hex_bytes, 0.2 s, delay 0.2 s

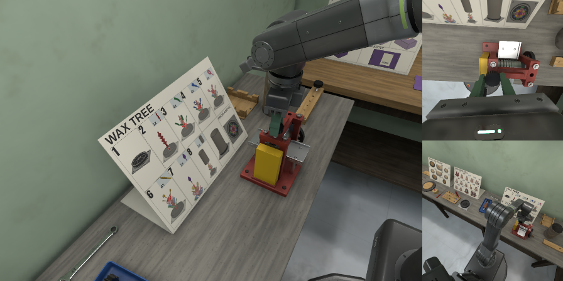R 140 426 486, 0 100 0, 41 0 91, 33. Camera 626, -3 69 72, 100 5 0

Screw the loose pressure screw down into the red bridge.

800800800800800800986
